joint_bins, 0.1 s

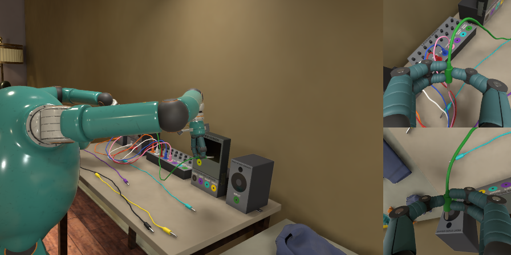R joints 92 71 -72 94 88 -102 -21, 491 -349 205, 3 -28 -96, 47 85 -23, 6, tips 0 -12 128, 12 11 129, -12 11 130. L joints 70 71 -56 123 55 -53 113, 525 134 196, 66 -40 -63, -70 -65 -31, 6, tips 0 15 129, 12 -8 130, -12 -8 131. Torso joints 485. Base. Camera -238 -1085 554, 66 72 -22, 75 -65 9

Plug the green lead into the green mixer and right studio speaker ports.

127 128 127 120 125 131 108 0 128 128 128 128 128 128 128 128 128 129 112 127 123 106 122 146 0 128 128 128 128 128 128 128 128 128 128 128 128 128
